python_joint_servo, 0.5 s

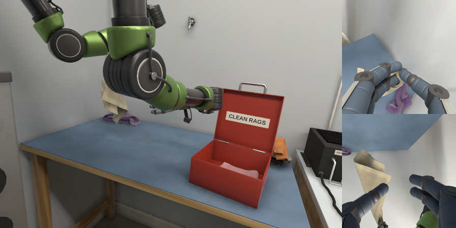R joints 18 0 82 78 -77 163, 460 -111 210, -20 93 -31, -98 -21 0, 34, tips 0 -26 145, 12 25 146, -12 25 146. L joints -33 25 95 -87 -109 -155, 519 151 439, -18 73 -66, 66 58 47, 0, tips 0 7 145, 12 -4 147, -12 -3 147. Torso joints 798. Base. Camera -257 -481 397, 89 38 -25, 41 -91 7
right.servo_j([0.308, -0.003, 1.433, 1.359, -1.342, 2.845])
right.gripper.move(0.034)
right.move_thumb(0.000, -0.026, 0.145)
right.move_index(0.012, 0.025, 0.146)
right.move_middle(-0.012, 0.025, 0.146)
left.servo_j([-0.568, 0.440, 1.650, -1.524, -1.904, -2.700])
left.gripper.move(0.000)
left.move_thumb(0.000, 0.007, 0.145)
left.move_index(0.012, -0.004, 0.147)
left.move_middle(-0.012, -0.003, 0.147)
torso.move(0.798)
base.move(0.000, 0.000, 0.000)

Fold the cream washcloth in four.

right.move_index(0.012, 0.026, 0.146)
left.servo_j([-0.549, 0.457, 1.564, -1.595, -1.910, -2.705])
left.gripper.move(0.001)
left.move_thumb(0.000, -0.018, 0.130)
left.move_index(0.012, 0.016, 0.136)
left.move_middle(-0.012, 0.018, 0.135)
